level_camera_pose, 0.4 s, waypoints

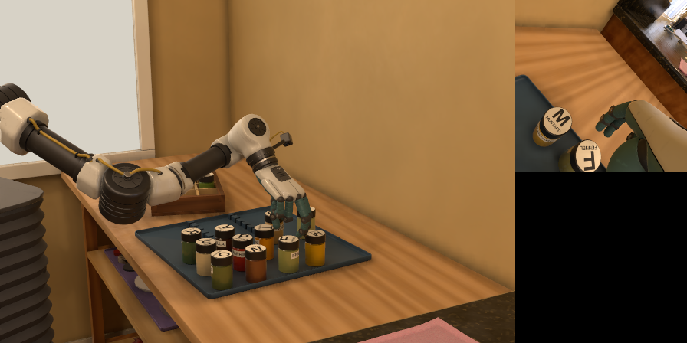R 63 531 1484, 0 100 0, 71 0 -70, 58, tips 15 10 125, 24 83 125, 6 84 125, -10 40 66, -21 38 59. Base. Camera 637, 0 26 96, 100 1 0
R516633621500600500571500430058t500500500i500500500m500500500r500500500l500500500 B500500500

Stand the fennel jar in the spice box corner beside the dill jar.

R516638621500600500571500430043t500508500i500496500m500496500r500500499l501500500
